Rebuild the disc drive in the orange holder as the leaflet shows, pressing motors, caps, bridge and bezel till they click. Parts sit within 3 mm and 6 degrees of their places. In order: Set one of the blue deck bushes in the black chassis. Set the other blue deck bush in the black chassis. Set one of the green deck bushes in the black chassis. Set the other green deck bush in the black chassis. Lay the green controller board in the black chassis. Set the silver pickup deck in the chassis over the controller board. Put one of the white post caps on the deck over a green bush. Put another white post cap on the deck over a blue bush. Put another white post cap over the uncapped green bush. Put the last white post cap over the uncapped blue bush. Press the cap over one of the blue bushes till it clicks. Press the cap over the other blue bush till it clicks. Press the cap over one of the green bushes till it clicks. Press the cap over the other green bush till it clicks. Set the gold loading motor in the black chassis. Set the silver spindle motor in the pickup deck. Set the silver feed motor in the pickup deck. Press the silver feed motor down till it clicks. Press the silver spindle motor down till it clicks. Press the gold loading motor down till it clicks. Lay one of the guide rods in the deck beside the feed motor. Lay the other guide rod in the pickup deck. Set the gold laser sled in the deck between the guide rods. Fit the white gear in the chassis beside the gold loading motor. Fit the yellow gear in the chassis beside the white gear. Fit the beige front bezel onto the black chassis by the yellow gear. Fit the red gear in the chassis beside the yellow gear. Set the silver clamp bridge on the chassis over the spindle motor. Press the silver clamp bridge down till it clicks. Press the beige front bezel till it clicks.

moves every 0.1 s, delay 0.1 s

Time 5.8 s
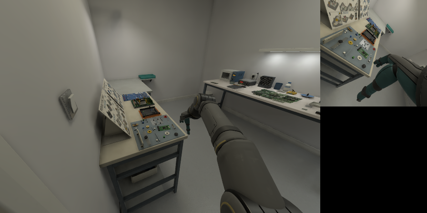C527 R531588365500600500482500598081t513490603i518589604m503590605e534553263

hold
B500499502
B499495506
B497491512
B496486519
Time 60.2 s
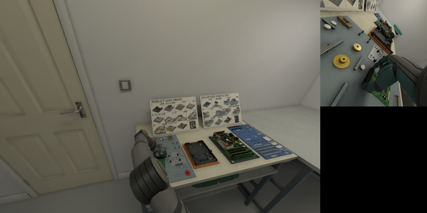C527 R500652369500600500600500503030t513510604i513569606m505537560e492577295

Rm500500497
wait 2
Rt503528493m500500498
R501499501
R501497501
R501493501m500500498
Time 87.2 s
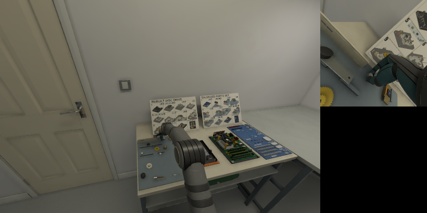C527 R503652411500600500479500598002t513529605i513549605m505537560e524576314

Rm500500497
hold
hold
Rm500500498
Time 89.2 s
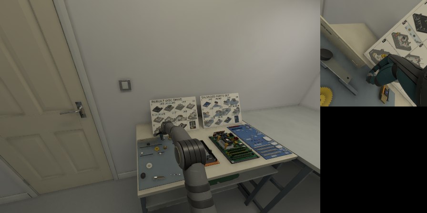C527 R503648410500600500480500598000t513529604i513550606m505534556e525574312

R552480489501510500500
R569489485501514500500
R580496483500517500500
R583499482500519500500
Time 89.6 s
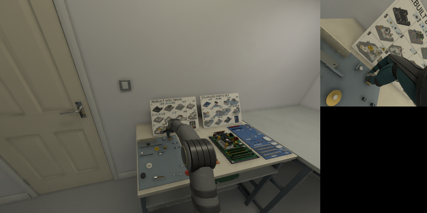C527 R523642406500600501494499600000t513529604i513550606m505534556e531567306

R583500482500520500500
R582500482500520500500
R577500484500517500500
R570500485500514500500
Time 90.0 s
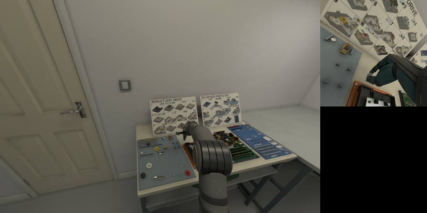C527 R553642399500600501518499598000t513529604i513550606m505534556e538565301

R558501488500510499500
R545503490500507499500
R527505494500504500500
R512506498500502500500
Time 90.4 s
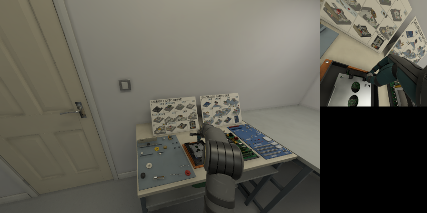C527 R573643395500600501530499595000t513529604i513550606m505534556e543565301

R503504500
hold
hold
hold
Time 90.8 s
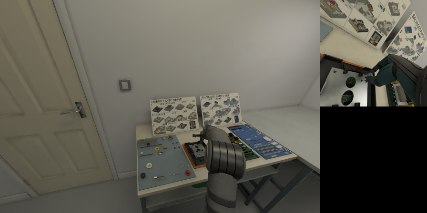C527 R575644394500600501531499595000t513529604i513550606m505534556e543565301

hold
hold
R499500501
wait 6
R500501500
R501503500
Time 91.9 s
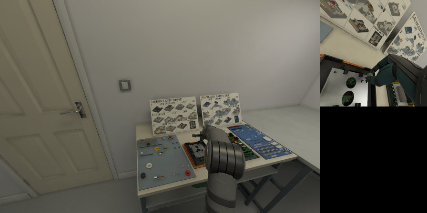C527 R574644395500600501531499595000t513529604i513550606m505534556e543565301

R501505500
R501506500
R500507500
R500506500
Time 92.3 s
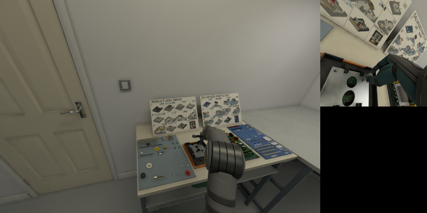C527 R575646394500600501531499595000t513529604i513550606m505534556e544566302

R500504500
hold
hold
R500500501
hold
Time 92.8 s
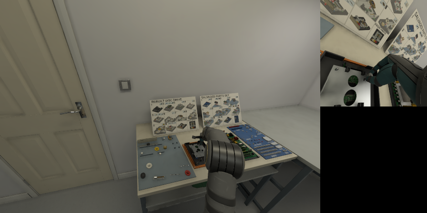C527 R575647394500600501531499595000t513529604i513550606m505534556e544566302

hold
hold
Rt500504499i500497499
Rt500501500i500499500
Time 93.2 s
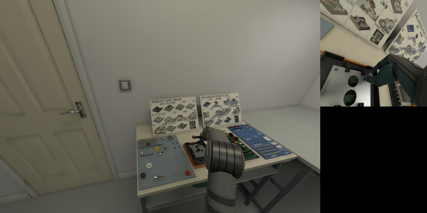C527 R575647395500600501531499595000t512529605i513550606m505534556e544566303

Rt500499500i500501500
Rt500499500i500502500
Rt501498500i500503500
Rt501498500i500503500
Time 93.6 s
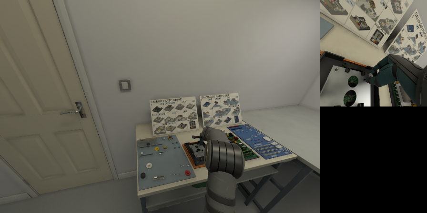C527 R575647395500600501531499595003t512527605i513551606m505534556e544566303

Rt501494500i500505500m500500502
Rt500495500m500502504
Rt500497500
Ri499501499
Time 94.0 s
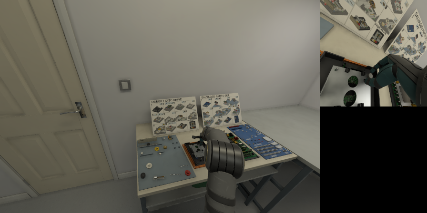C527 R575647395500600501531499595012t513522605i513557606m505535559e544566303

Rm500500502
Rt500501500m500500502
R500499500m500501501
R500498500i500499500m500501501
R500495500i500499500
R500491500m500501501
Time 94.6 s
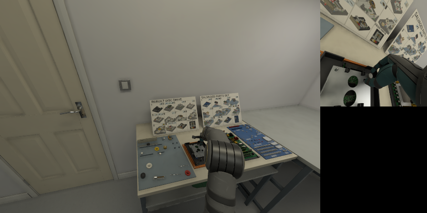C527 R575647394500600501531499595011t513523605i513557605m505536561e544566302

R498489501
R495489502500499500500
R487491504500498500500
R475492507500496500500
